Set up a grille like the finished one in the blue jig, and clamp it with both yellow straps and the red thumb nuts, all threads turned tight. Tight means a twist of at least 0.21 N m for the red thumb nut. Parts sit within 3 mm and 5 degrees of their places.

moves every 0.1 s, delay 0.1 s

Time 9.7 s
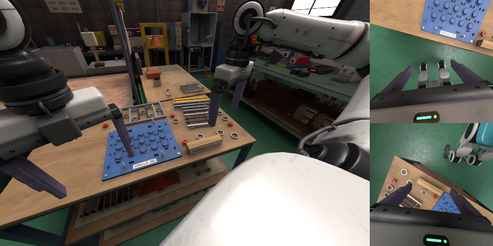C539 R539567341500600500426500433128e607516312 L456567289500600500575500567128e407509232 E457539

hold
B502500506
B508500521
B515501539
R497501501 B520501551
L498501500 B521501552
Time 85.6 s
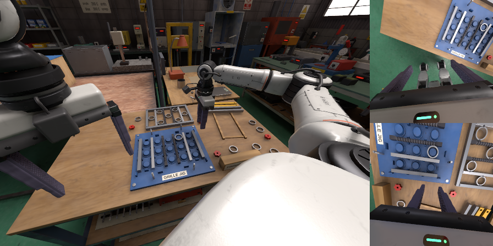C539 R529604373500600500482500598044e590539332 L456566289500600500575500567128e408508232 E457539

R552500517500502500500
R552500517500502499500
R552500517500502499500
R551500517500502499500
R551500517500502500500
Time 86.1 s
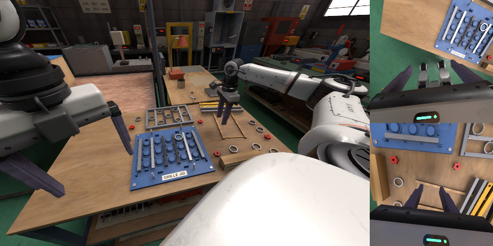C539 R557604381500600500485500599054e603540323 L456566289500600500575500567128e408508232 E457539

R551500516500502500500
R552500516
R552500517501502499500
R552500517
R551500517500502499500
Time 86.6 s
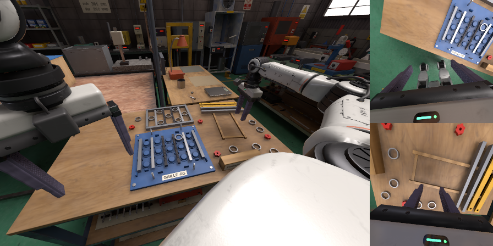C539 R586604390499600500489500599054e608540318 L456566289500600500575500567128e407508232 E457539

R549503517
R547509516
R538514513
R522517508
R508516504501500499500
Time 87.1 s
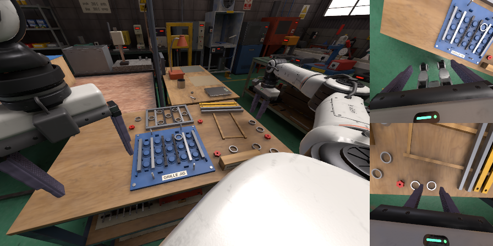C539 R609608397499600499490501600054e604540322 L456566289500600500575500567128e407508232 E457539

R502510501
R500504500
hold
hold
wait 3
R499504500
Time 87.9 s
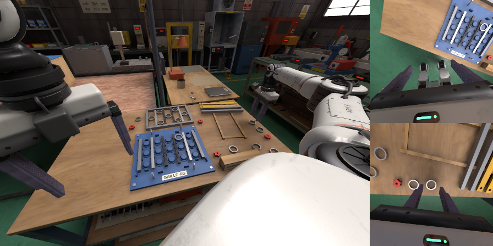C539 R611612397500600500490500600054e603541322 L456566289500600500575500567128e408508232 E457539

R499509499
R499516499
R499521499
R499520500
R499515500
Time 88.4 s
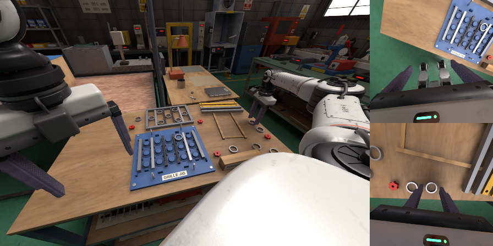C539 R610619397500600500490500600054e603542323 L456566289500600500575500567128e408508232 E457539

R500509500
hold
R500501500
R499500500500500500460
R500500500500500500460
R500500500500500500460
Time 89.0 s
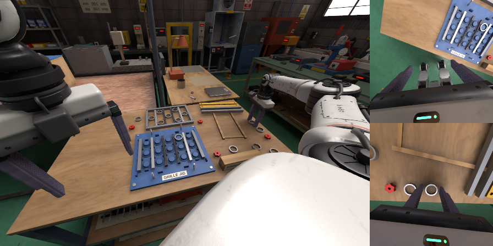C539 R610623397500600500490500600054e603542323 L456566289500600500575500567128e408508232 E457539

hold
R500500500500500500460
R500500500500500500490
R500499500500500500490
R500495500500500500490
R500489500
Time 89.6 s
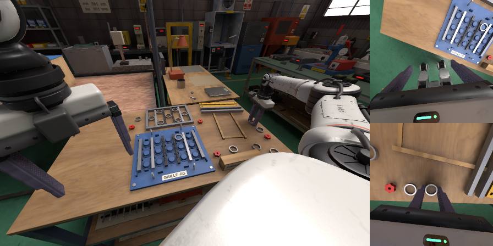C539 R610622397500600500490500600039e603542323 L456566289500600500575500567128e408508232 E457539

R500478500
R497469499
R487463494500500501500
R475464487
R462476481499499501500
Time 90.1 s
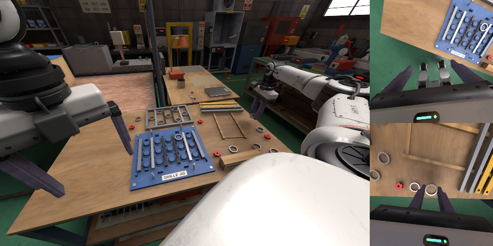C540 R606608395499600501490499600039e605540320 L456566289500600500575500567128e408508232 E457539

R453490477499498502500
R449498474499498503500
R447500473499498504500
R447501474499498504500
R447501474498498503500
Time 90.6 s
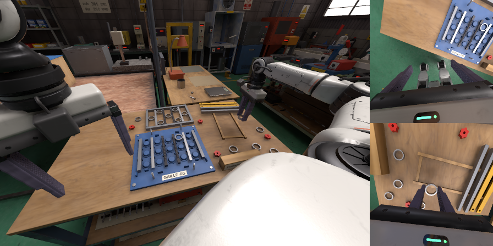C539 R580603383496600501487499599039e611539314 L456566289500600500575500567128e408508232 E457539

R447501474498498503500
R447501474499498504500
R448501474499498504500
R448500474499498503500
R448500475499498503500
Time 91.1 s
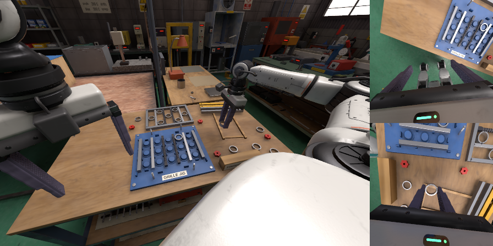C539 R551603370491600499483499599039e610539315 L456566289500600500575500567128e408508232 E457539

R448500475499498503500
R449500474499498503500
R449501474499498503500
R452507476499498502500e476500519 Le500500500
R457515479
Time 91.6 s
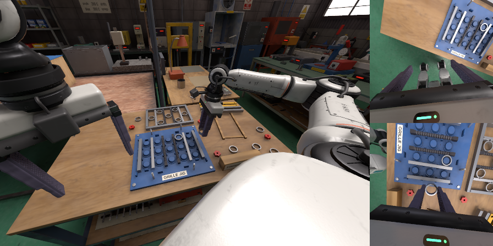C539 R523604356487599497480500598039e601541325 L456566289500600500575500567128e408508232 E457539

R472519487
R489522493
R498515499
R500507500
hold
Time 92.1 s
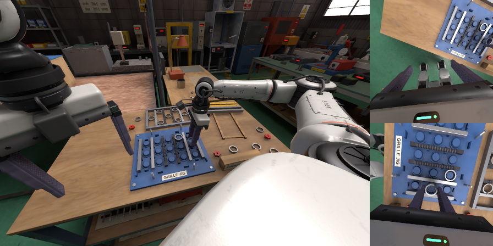C539 R513613352487599497479500598039e593542330 L456566289500600500575500567128e407508232 E457539

hold
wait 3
R499501500
R499502500
R499504500
R500505500
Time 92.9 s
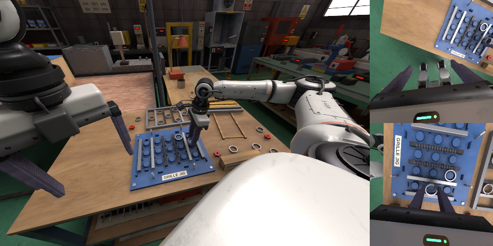C539 R513613352487599497479500598039e593542330 L456566289500600500575500567128e408508232 E457539

R500505500
R501503500
R502502500
R501503500500500498500
R500504500501500496500
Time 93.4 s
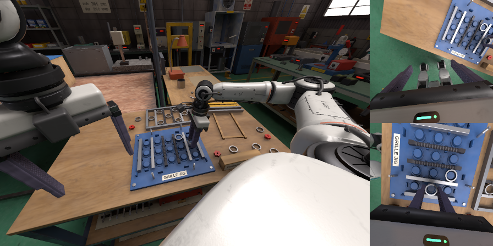C539 R513616352487599497479500598039e593542331 L456566289500600500575500567128e408508232 E457539

R500505500502500495500
R500505500502500494500
R499505500502500493500
R499504501501500494500
R500502500501500496500
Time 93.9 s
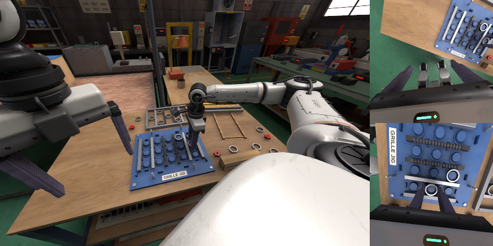C539 R513618352497600500479500598039e588543334 L456566289500600500575500567128e407508232 E457539

hold
hold
hold
R499500500500500500510
R500500500500500500505
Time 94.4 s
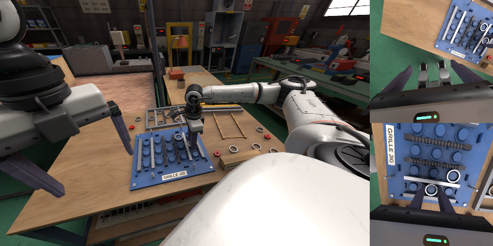C539 R513619352500600501479499598039e586543335 L456566289500600500575500567128e408508232 E457539

R500500500
hold
R500498500
R500494500
R501487500
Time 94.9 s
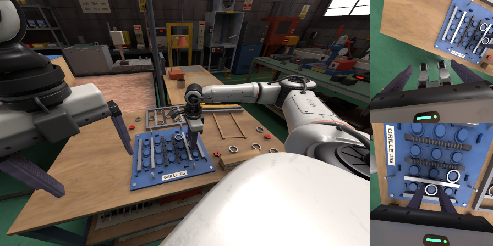C539 R513617352500600501479499598044e586543335 L456566289500600500575500567128e408508232 E457539

R503476501
R510469503499500500510
R526472508
R541482512500501500500
R549491514500502500500
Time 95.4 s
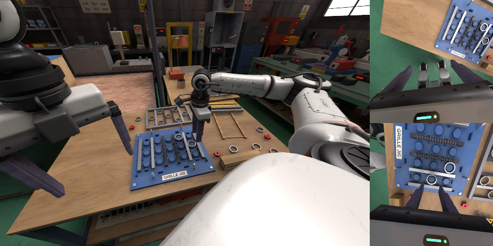C539 R521605354500600500479500598054e591541332 L456566289500600500575500567128e408508232 E457539

R551497516500502500500
R552500516500502499500
R552501516500502499500
R551501516500503500500
R551500516500503500500
